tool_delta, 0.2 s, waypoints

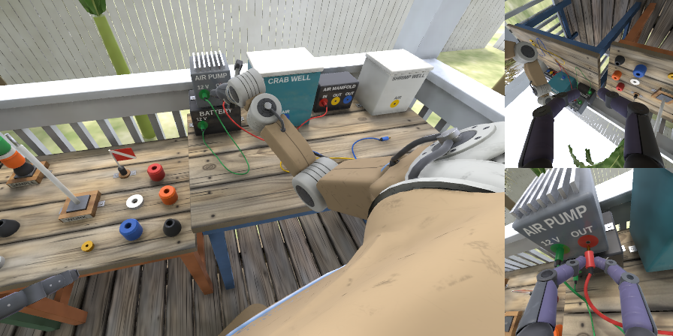R -91 388 654, -33 56 76, 92 37 13, 8, tips 0 -11 145, 0 14 147. L -258 323 84, 37 63 68, -81 57 -8, 27, tips 0 22 146, 0 -21 146. Base. Head -42 48. Camera 1379, 0 74 67, 100 0 0

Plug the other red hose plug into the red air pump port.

R505498507496486501492t500523487i500464478 L500500500500500500501t500500500i500500500 B500500500
